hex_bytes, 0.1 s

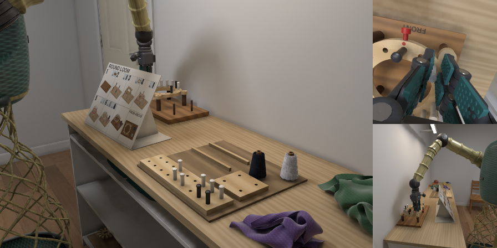R -207 372 1757, -1 100 1, -48 -1 88, 13. Base. Camera 521, 0 33 95, 100 1 0

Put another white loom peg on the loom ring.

800800800800800800BFF800800800
